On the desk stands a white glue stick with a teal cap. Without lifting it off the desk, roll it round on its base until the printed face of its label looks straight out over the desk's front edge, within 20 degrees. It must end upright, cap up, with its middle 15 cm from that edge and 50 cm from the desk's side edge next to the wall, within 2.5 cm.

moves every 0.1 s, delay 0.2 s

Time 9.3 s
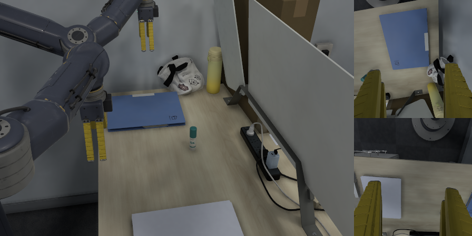C535 R448651434500600500485500599110e433588349 L470639570500600500485500599110e425612503

hold
R504501505500500498500
R510503513501500496500
R518507524501499493500
R527510534501499490500
R532513540502499487500
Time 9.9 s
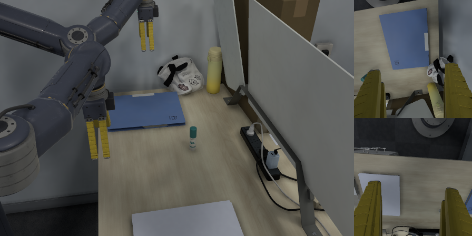C535 R454653441508600501484500599110e436589354 L470639570500600500485500599110e425612503

R534514542503498486500
R534516542503498485500
R535516542503498485500e511517535
R535517541503499484500e509520534
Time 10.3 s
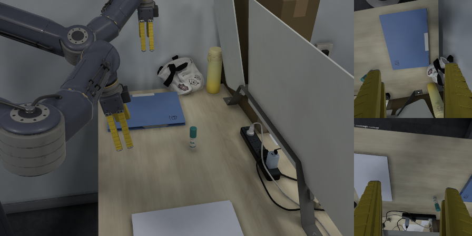C535 R468659459527596505482500598110e442593369 L470639570500600500485500599110e425612503

R536519540503499484500e509512535
R536520540504498484500e509500537
R536520539504498484500e509494538
R536522537504498483500e508494541
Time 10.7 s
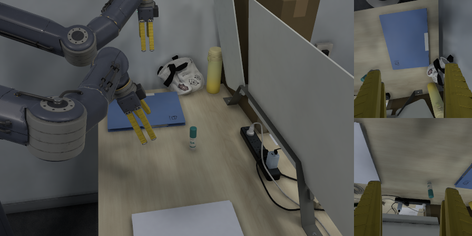C535 R482666474544589509480500598110e446598385 L470639570500600500485500599110e425612503

R537523536504498483500e506499542
R535523534504498484500e504497545
R532523531504498485500e504481555
R528520526503498487500e501469563
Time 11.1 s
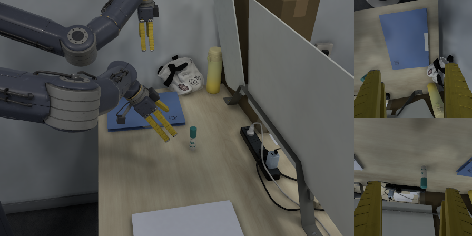C535 R497676490563576514478500598110e449596403 L470639570500600500485500599110e425612503

R523516520502499490500e497470561
R516510512502500493500e495478549
R508504505501500496500e496488526
Re499495508
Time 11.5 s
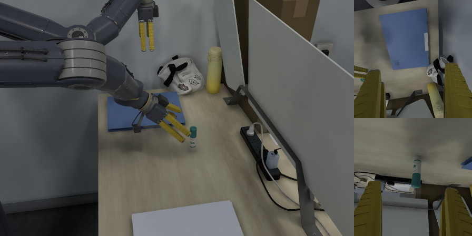C535 R507683499574565518476500597110e448585427 L470639570500600500485500599110e425612503

hold
hold
hold
R510513504500500500460
R519526508500500500460
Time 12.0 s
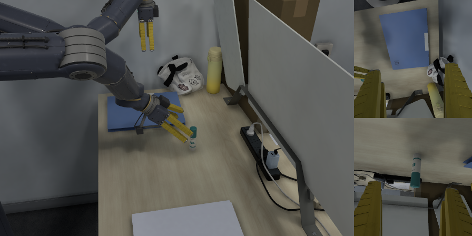C535 R507683499574564518476500597110e448584430 L470639570500600500485500599110e425612503

R522532509500500500460
R520527508
R514518505
R507510502e497516500
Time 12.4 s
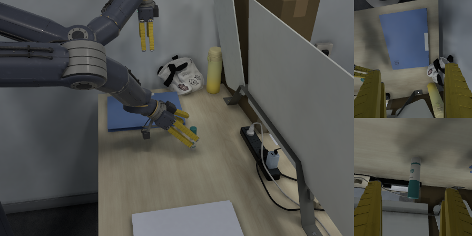C535 R516695502574565518477500597110e445598435 L470639570500600500485500599110e425612503

hold
hold
R500500501500500500460
R500500501500500500460
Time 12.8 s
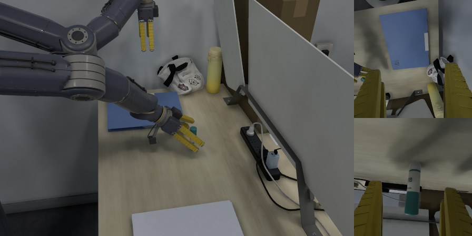C535 R517697503575564518476500597098e445602435 L470639570500600500485500599110e425612503

R500500500500500500460
R500500499500500500460
R501500500500500500460
R500500500500500500461
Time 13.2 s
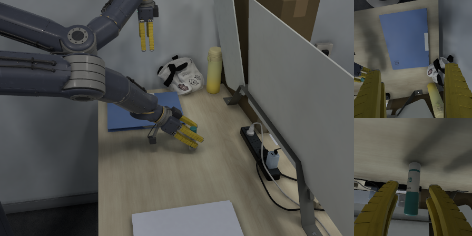C535 R517697503574564518476500597045e445602435 L470639570500600500485500599110e425612503

hold
hold
R496501498500503500500
R490502494500507500500
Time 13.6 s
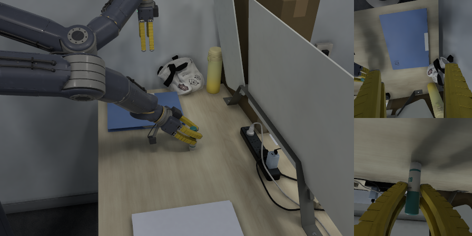C535 R517697503575564518477500597020e445601435 L470639570500600500485500599110e425612503

R482502491500513500500
R476502488500517500500
R473502486500519500500
R472502485499520501500
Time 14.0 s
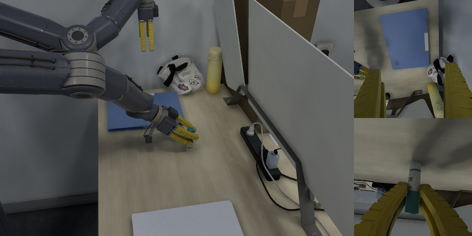C535 R512697500576564508490500599019e445599437 L470639570500600500485500599110e425612503

R472502485499520501500
R471502486499520501500
R471502485500521500500
R471502485500521500500
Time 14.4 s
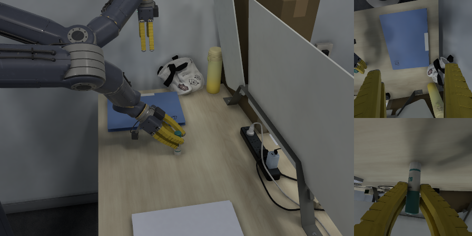C535 R500697494576564487517500599019e443597443 L470639570500600500485500599110e425612503

R470502485499520501500
R470502485499520501500
R471502485499521501500
R471502485499521501500
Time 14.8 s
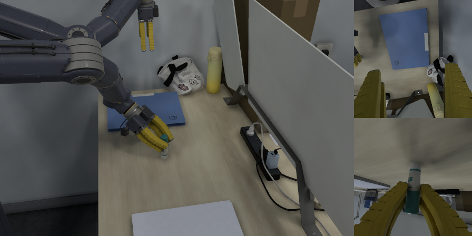C535 R487697487568564464547499588019e441597449 L470639570500600500485500599110e425612503

R471502486500520500500
R472502487500519500500
R477502489499515501500
R484502492499511501500
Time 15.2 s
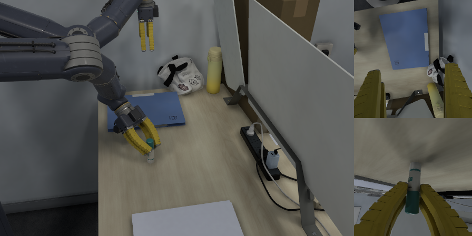C535 R475697481555564447570499571019e439598452 L470639570500600500485500599110e425612503

R491502496
hold
R499502500500501500500
hold
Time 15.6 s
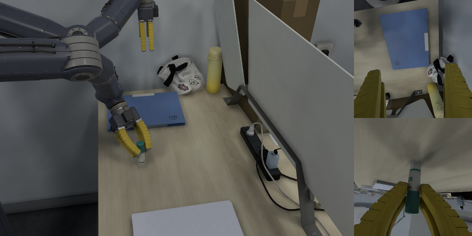C535 R471697479549564441577500564019e439598453 L470639570500600500485500599110e425612503

R499502500500500500540
R499502500500500500540
R499502500500500501540e501504497
R500502500500500501540
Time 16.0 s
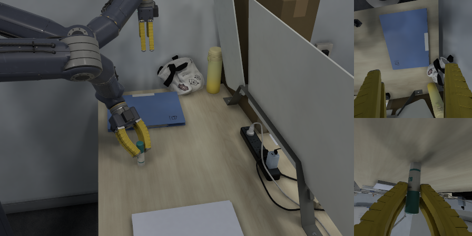C535 R471697479549564441577500564019e439598453 L470639570500600500485500599110e425612503

R501500499500500500540
R500499500500500499528
hold
hold
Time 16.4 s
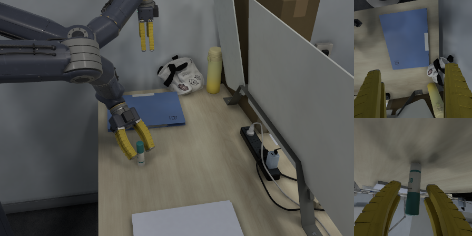C535 R471697479549564441577500564070e439599452 L470639570500600500485500599110e425612503

R501500500500500501500
R501496500502499502500
R500491500505497504500
R500485500509495507500
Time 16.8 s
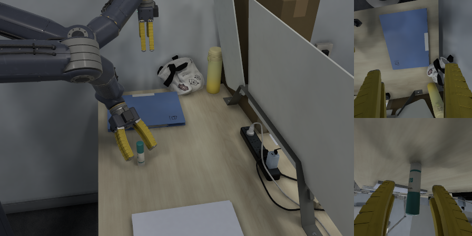C535 R471697479548565442577500564072e440598451 L470639570500600500485500599110e425612503

R500481500511493510500
R500477501512492512500
R499476501512492513500
R500477501512492513500
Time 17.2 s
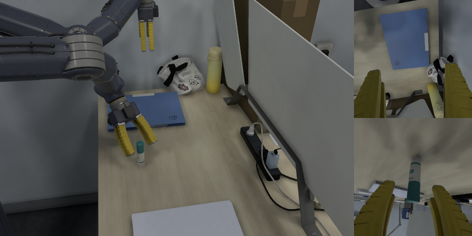C535 R471690479545577454571500570072e446589437 L470639570500600500485500599110e425612503

R500477501512492513500
R499477501511492514500
R499476501511492514500
R499477500510492514500
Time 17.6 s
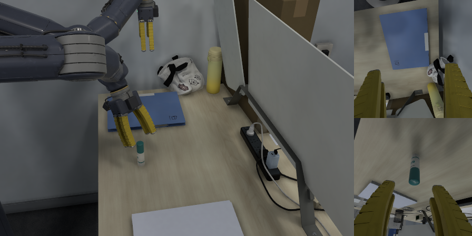C535 R470680480534590473562500578072e449582419 L470639570500600500485500599110e425612503

R500478500509493514500
R500483501507494511500
R500488501505496508500
R499494500
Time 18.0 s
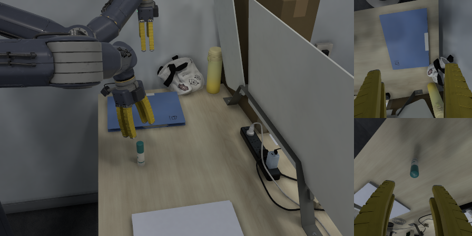C535 R470670480517598489553500585072e450579407 L470639570500600500485500599110e425612503

R500498500501499502500
hold
hold
hold
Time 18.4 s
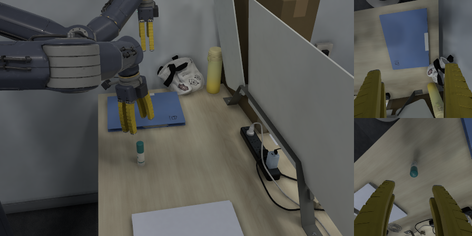C535 R470668480512599493550500586072e450578405 L470639570500600500485500599110e425612503

hold
hold
hold
hold
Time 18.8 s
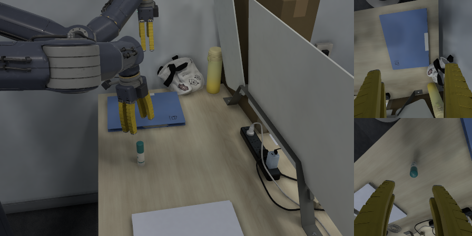C535 R470668480512599493550500586072e450578405 L470639570500600500485500599110e425612503

hold
hold
hold
hold
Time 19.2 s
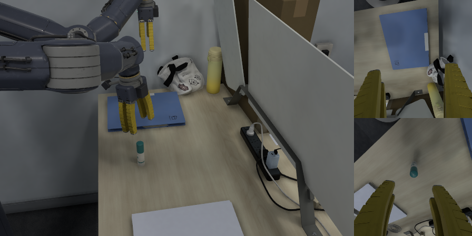C535 R470668480512599493550500586072e450578405 L470639570500600500485500599110e425612503

done
